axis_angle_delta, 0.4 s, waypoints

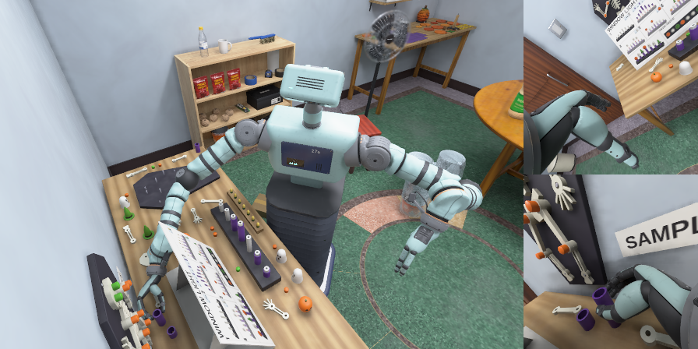R 701 -325 57, 53 76 -39, 82 -57 0, 23, tips 13 22 104, 20 57 105, 6 57 105. L 420 350 251, 0 0 -100, -91 42 0, 81, tips 13 10 103, 18 -89 104, 3 -90 105. Base. Camera 981 124 957, -72 -25 -65, -31 95 -2

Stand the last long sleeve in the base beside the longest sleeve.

right position: 0.2 0.1 0.0; rotation: -0.97 -0.17 -0.16 0.6; gripper: 0.4; thumb: 0.1 1.5 -0.5; index: -0.1 -0.7 -0.2; middle: -0.1 -0.6 -0.3
left position: 0.0 0.0 0.1
base: 0.0 0.0 0.0
